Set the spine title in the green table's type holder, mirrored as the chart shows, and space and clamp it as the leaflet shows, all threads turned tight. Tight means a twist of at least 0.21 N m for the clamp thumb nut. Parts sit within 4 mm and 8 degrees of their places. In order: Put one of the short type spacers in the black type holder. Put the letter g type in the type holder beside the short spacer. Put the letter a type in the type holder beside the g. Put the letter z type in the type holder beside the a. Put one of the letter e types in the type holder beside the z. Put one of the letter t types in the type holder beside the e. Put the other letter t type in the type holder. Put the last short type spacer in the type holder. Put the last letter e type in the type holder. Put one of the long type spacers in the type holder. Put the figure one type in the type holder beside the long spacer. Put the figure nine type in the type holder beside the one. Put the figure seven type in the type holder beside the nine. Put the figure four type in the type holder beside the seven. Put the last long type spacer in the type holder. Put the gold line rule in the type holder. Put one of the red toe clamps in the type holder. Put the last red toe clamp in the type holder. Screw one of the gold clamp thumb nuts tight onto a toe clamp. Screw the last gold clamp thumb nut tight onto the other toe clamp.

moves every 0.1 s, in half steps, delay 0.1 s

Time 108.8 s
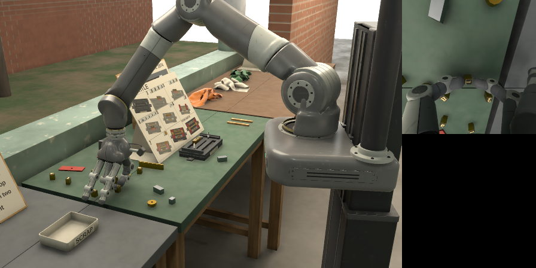C520 R435662555497600493461493408016t500479657i530624657m500518659r470624657e501518551

Rt500499500m500499499
Rt500501498i500499500m500495497r500498502
Rt500504497i500496504m500491495r500494505
Rt500505497i500493506m500491495r500491508
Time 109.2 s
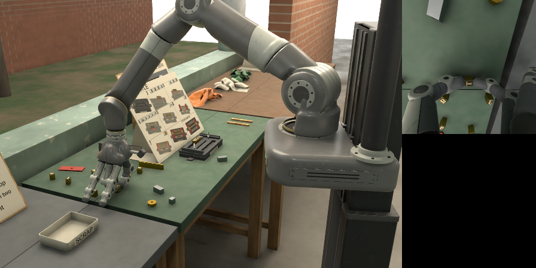C520 R435663555497600493461493408014t500480658i530622660m500517660r470624658e501519551

R500496500t500506498i500493506m500491496r500492507
R500480500i500492506m500491496r500492506
R502460501500502500500r500493505
R509442504499514502500i500497502r500495503
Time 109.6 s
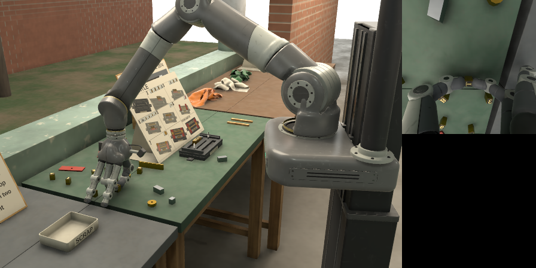C520 R435661555497600493461493408012t500481657i530612668m500516659r470613667e502518551

R520434509497532501500
R540438519498562499500
R557446529498590499500
R563450531497600501500t500506497i500501499r500505497
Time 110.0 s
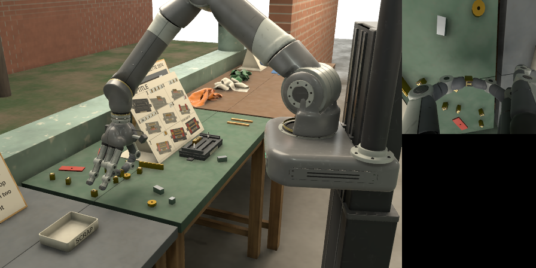C520 R440648558494600494438492422012t500481657i530607671m500516659r470603673e509506548

R565454532498602504500
R563462536499604502500
R560468537499602502500
R557476540499602502500
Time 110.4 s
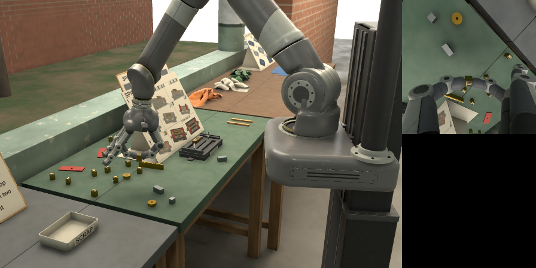C520 R454638565489599499401489491012t500481657i530603673m500516659r470607671e518493540

R558484542500602500500
R556492546502602501500
R553498549502602501500
R551502553502602501500
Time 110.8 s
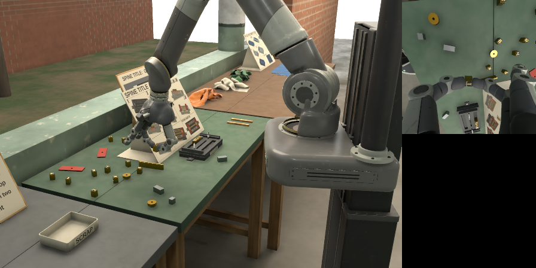C520 R467634575490599508425487564012t500481657i530603674m500516659r470608671e521487531

R549506558503602499500
R543510567503602499500
R538512573504602500500
R536516583505602498500
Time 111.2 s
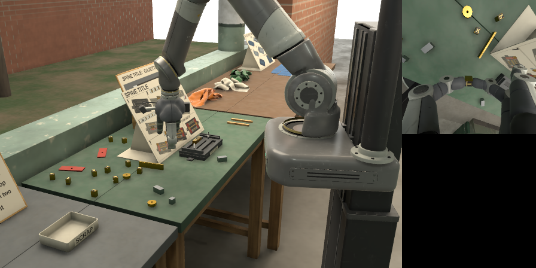C520 R478635588498599514494486599012t500481657i530603674m500516659r470608671e514491527

R533520590503602497500
R530522598503602497500
R529524604503602497500
R527524605503602497500
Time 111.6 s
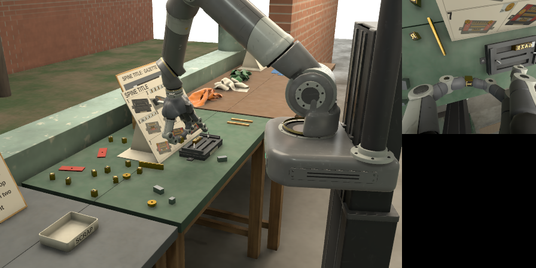C520 R486639608511599512567484573012t500481657i530603674m500516659r470608671e501505530

R525524604503600499500
R526524601503596499500
R526524592501588498500
R519522571501568498500
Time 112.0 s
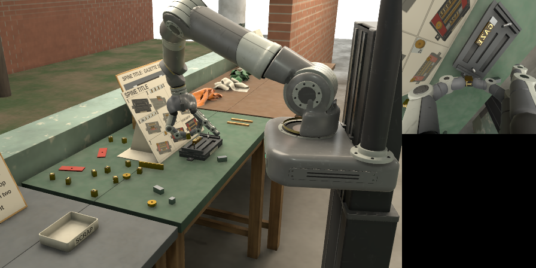C520 R491644631519598501598481504012t500481657i530603674m500516659r470608671e493527546

R515520552502548501500
R508516532502532501500
R507514518502518501500
R503516508502508501500
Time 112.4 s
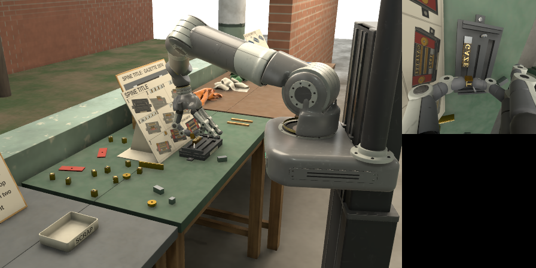C520 R495649643519598493591480464012t500481657i530603674m500516659r470608671e496541559

R500514504
hold
R500502500499500502500
hold
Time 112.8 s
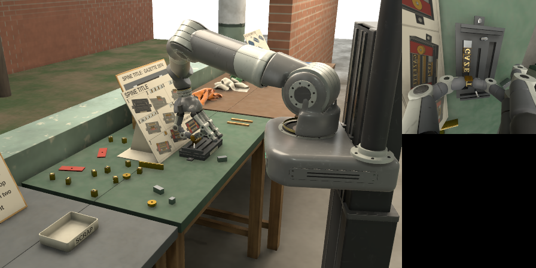C520 R495652645519598493590480461012t500481657i530603674m500516659r470608671e496544560

hold
hold
hold
hold
R500508500501502498500
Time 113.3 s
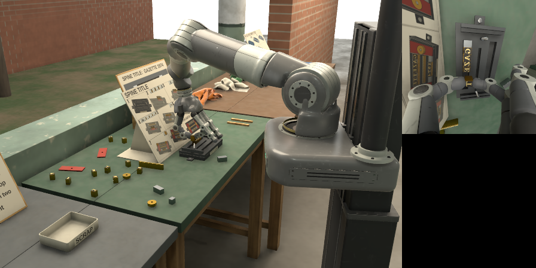C520 R495652645518598492590481461012t500481657i530603674m500516659r470608671e496544561

R499516502
R497520501
R499516502
R497512501
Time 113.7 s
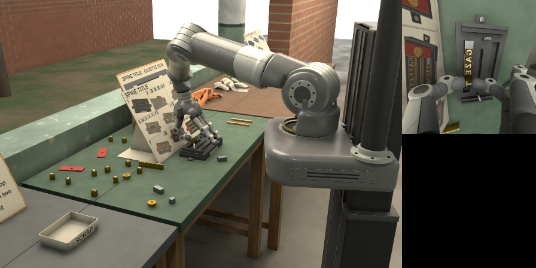C520 R495655645519598492589480460012t500481657i530603674m500516659r470608671e496546561

R497506501501500503500
R500506500504500511500
R505506498507500518500
R506506501506500516500
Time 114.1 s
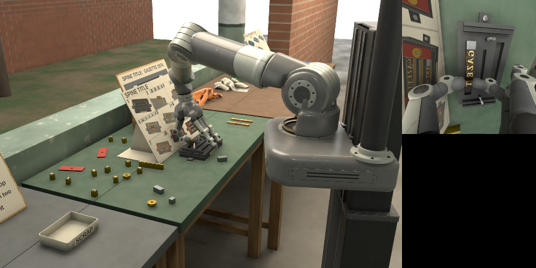C520 R495657645513599494590485460012t500481657i530603674m500516659r470608671e496546561

R506502507505500509500
hold
hold
hold
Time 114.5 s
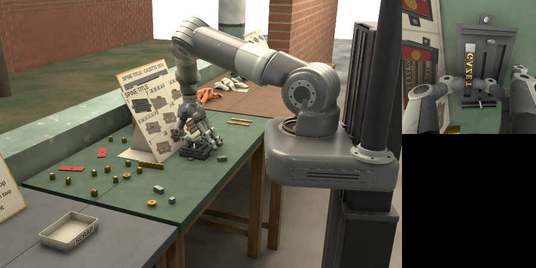C520 R495658646507600497591492459012t500481657i530603674m500516659r470608671e497542561

Rt500503499i500503498m500495498
Rt500499500i500501500m500499500
Rt500498500m500501500
Rm500501500
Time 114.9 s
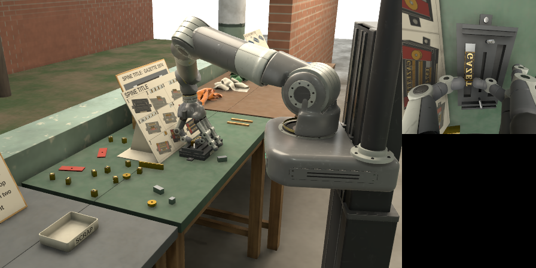C520 R495658646507600497591492459014t500480658i530602674m500517660r470608671e497542561

Ri500500501m500501499
Rr500501499
Ri500502499r500502499
R500498500m500501500
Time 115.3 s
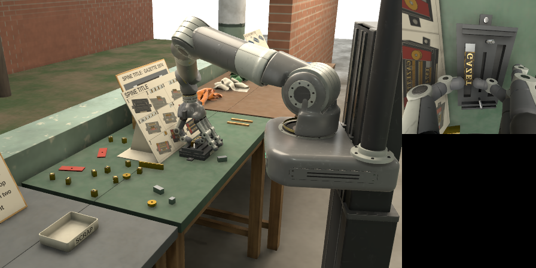C520 R495658646507600497591492459016t500479657i530602674m500518659r470607671e497542561

R500486500r500503498
R500470500i500503498r500503498
R496458485498486499500i500509494r500508494
R487452460496462500500i500515489
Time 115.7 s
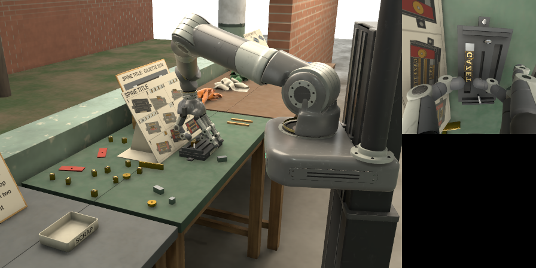C520 R495653646507600497592492460016t500479657i530605672m500519659r470611669e498539561

R475450432496436500500t500499501i500513490m500501501
R467454410496414498500i500506495r500505496
R464458397494402498500i500505496r500505496
R463460395493400495500i500506495r500505496
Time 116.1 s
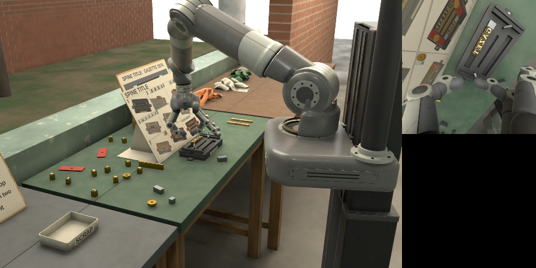C520 R489643629509600499599492514018t500478658i530614666m500519660r470615665e497524550

R464460397494398493500m500501500r500505496
R464462397494398493500i500505496r500505496
R464466402494400493500i500505496r500505496
R464472411497402492500i500505496r500505495
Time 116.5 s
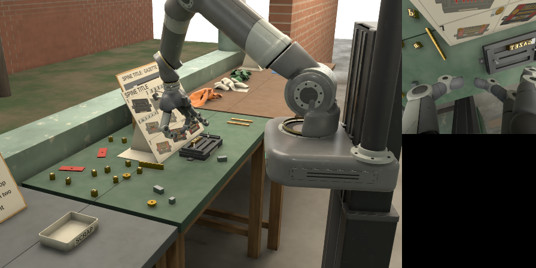C520 R481634607511599504559490580019t500478658i530619662m500520660r470620661e501506534

R464480421499400493500i500504496
R465488430499400493500r500504496
R466496442501402492500i500503497
R469502452503402493500i500505496
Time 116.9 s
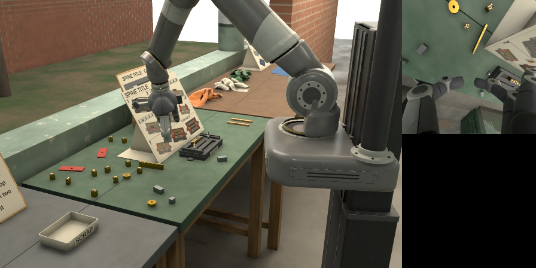C520 R474630590510599513485489598019t500478658i530621660m500520660r470620661e508495524

R463508460502402494500
R455516472503402497500i500503497
R444524484503400497500r500505496
R435530494505400498500
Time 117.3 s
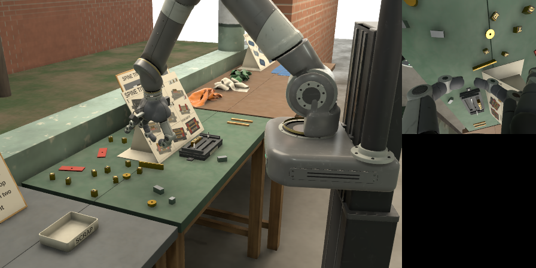C520 R464633583501598521420488559019t500478658i530625657m500520660r470621660e512492522

R423536506506402501500r500503497
R412542517506402502500
R405548522503402503500
R403548528503404503500
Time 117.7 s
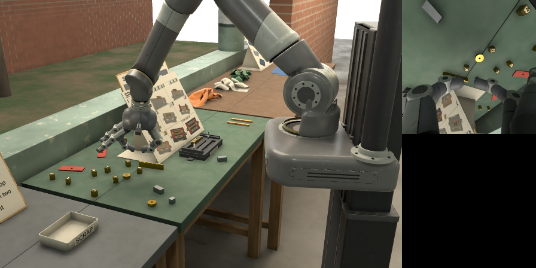C520 R446642584486597520402488485019t500478658i530625657m500520660r470625657e510497534

R409544528504412506500
R421540527501424507500
R436534522501440507500
R455528520499460506500
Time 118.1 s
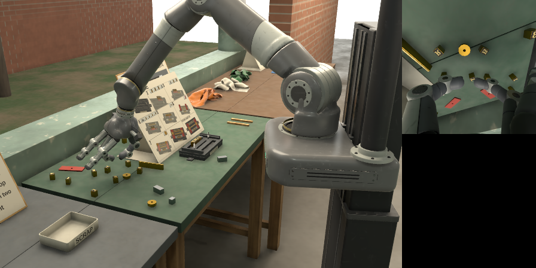C520 R426651589474596508431488429019t500478658i530625656m500520660r470625657e509513556

R468522513498478504500
R481516509499490502500
R489512506499496502500
hold
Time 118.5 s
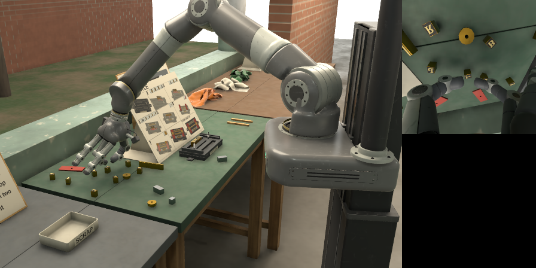C520 R420655592472596504444487418019t500478658i530625657m500520660r470625657e509523565

hold
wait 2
R500500500
hold
hold
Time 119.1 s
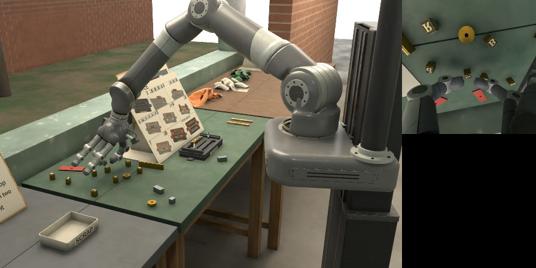C520 R420656592471596503444486418019t500478658i530625657m500520660r470625657e509524565

R500502500500490500500
R501506503500482500500
R500514504500480500500
R495522502500480500500m500499499
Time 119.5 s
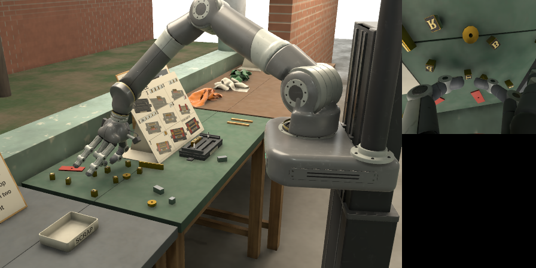C520 R420657592471596501451486414019t500478658i530625657m500520660r470625657e510525567

R493526501500488500500t500501500m500499500
R492524499t500504500m500496500
R496514498t500505500m500495500
R500506500m500495500
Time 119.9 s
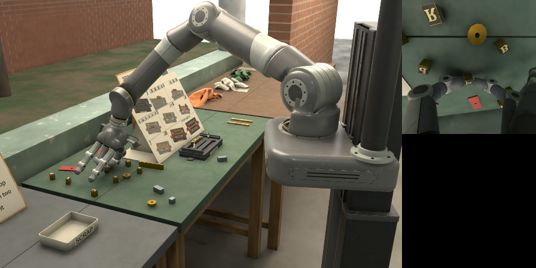C520 R418662592471596499458486410015t500480658i530625657m500518660r470625657e510531570

Rt500500499i500499501m500498499
R500502500t500502498i500495504m500494497r500495504
Rt500504496i500493506m500490494r500493506
Rt500505497i500492506r500492506
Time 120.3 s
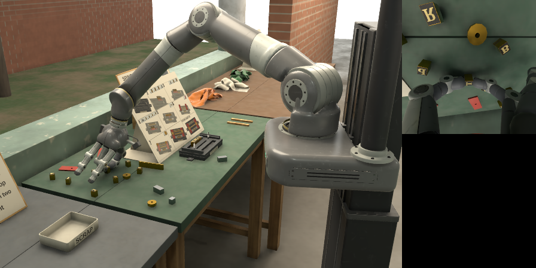C520 R418662592471596499458486410013t500481658i530622659m500517660r470622659e510532570

R500498500t500506497i500492506m500490495r500492506
R500482500i500492506r500492506
R503462499500502500500i500492505r500492505
R513446495500516500500i500492505m500491496r500492505
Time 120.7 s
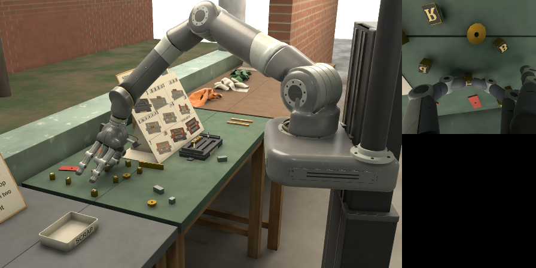C520 R418660592471596499458486410012t500481657i530612666m500516659r470612666e510531570

R526444485500532500500i500492505r500492505
R540458474500552500500i500492505r500492505
R553474468500568500500i500492505r500492505
R558482466500574500500i500492504r500492504e472430392
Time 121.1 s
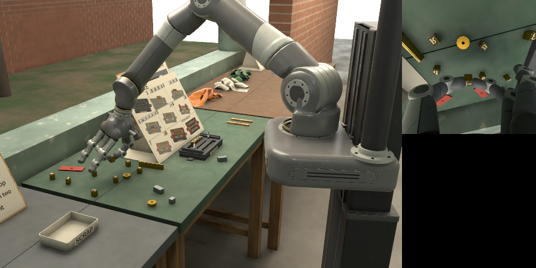C520 R425650588472596508432486428012t500481657i530602673m500516659r470602673e511516561

R560482467498576499500e469444384
R559482469500576500500e471456385
R558482471501576498500e473468386
R560482471501578498500
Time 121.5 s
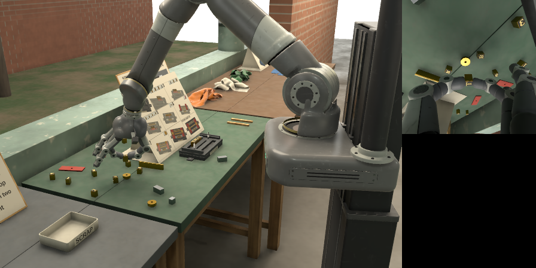C520 R439646582479595522404484477012t500481657i530596676m500516659r470596676e506503538

R561482474501580498500
R565482480501588498500
R570482489501598498500
R571482502501604498500
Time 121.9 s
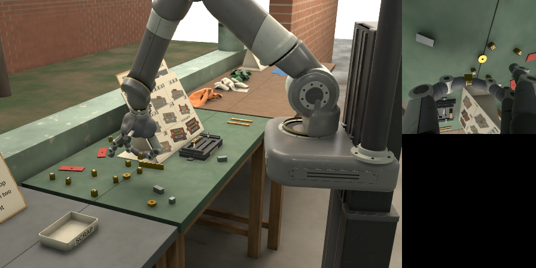C520 R453642577496595529410483541012t500481657i530596676m500516659r470596676e502499516

R570484515501604498500
R566486533501602498500
R565490547501602498500
R559496560501602498500
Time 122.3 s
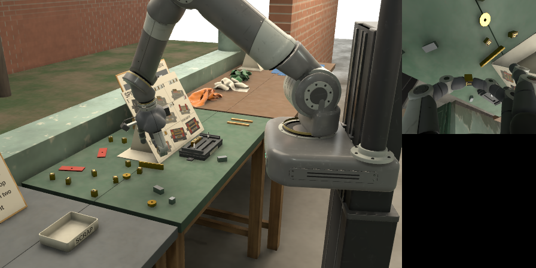C520 R469638582518595524467483593012t500481657i530596676m500516659r470596676e498502507

R552500570501602498500
R546506581499602497500
R541510587499602497500
R535516596501602498500
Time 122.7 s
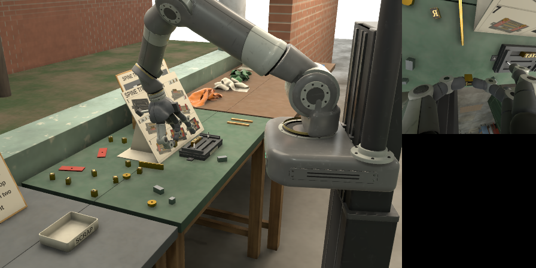C520 R481638597531595504544482588012t500481657i530596676m500516659r470596676e491513518

R533520601502600501500
R531522605502600501500
R529522604500600500500
R529522600500596500500
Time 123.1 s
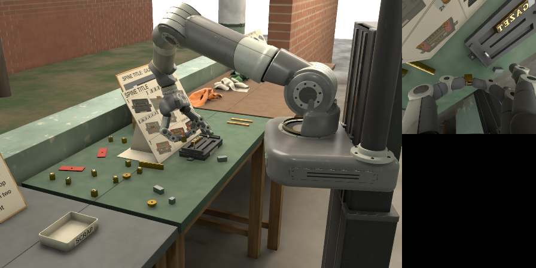C520 R488642619526595481593480530012t500481657i530596676m500516659r470596676e490531542

R527522590502586501500
R522520570501568503500
R515518550501550503500
R510516533502532501500
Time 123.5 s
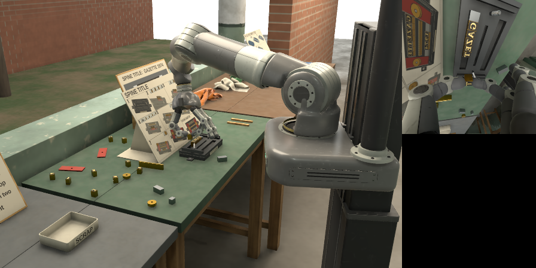C520 R493647637511595469594480471012t500481657i530596676m500516659r470596676e499546565

R505516519502516501500
R501516509501508503500
R500512504
R502508501
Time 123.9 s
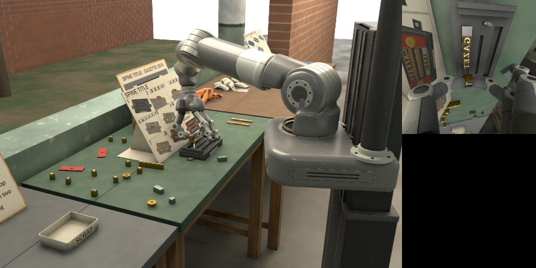C520 R493651641507595468589480460012t500481657i530596676m500516659r470596676e503551571

R500502500502500501500
hold
hold
hold
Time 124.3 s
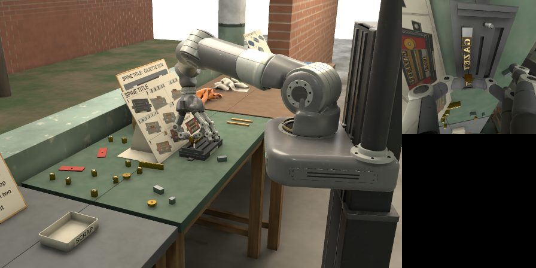C520 R493651641506595469589481459012t500481657i530596676m500516659r470596676e503551571

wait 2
R501510498501498498500
R501520498
R498522499
R499516502
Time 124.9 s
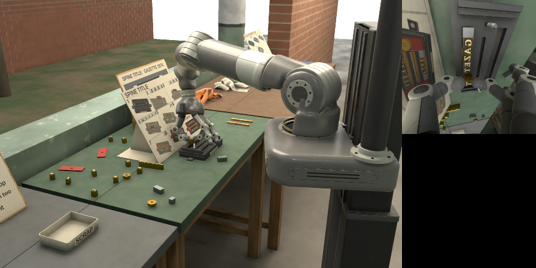C520 R493654641507595469590480460012t500481657i530596676m500516659r470596676e502553570

R499510502
R497506501
R498506499503500508500
R503506499507500514500
